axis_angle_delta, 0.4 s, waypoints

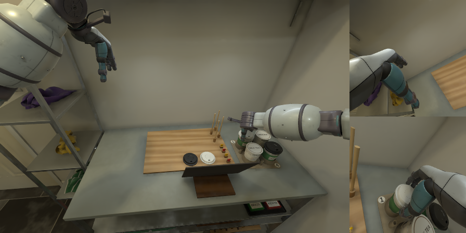R 747 -555 127, 9 -16 -98, 63 -75 18, 84, tips 21 5 153, 34 109 155, 9 109 155. L 743 196 562, 0 0 -100, -100 0 0, 119, tips 22 14 152, 30 -130 154, 6 -130 154. Base. Camera 140 -10 746, 81 -10 -58, -12 -99 0

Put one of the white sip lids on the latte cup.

right position: 0.0 0.0 0.0; gripper: 8.8; thumb: 0.0 -0.2 0.0; index: 0.0 0.2 0.0; middle: 0.0 0.2 0.0
left position: 0.0 0.0 0.0; rotation: -0.97 -0.13 0.22 0.2
base: 0.0 0.0 0.0
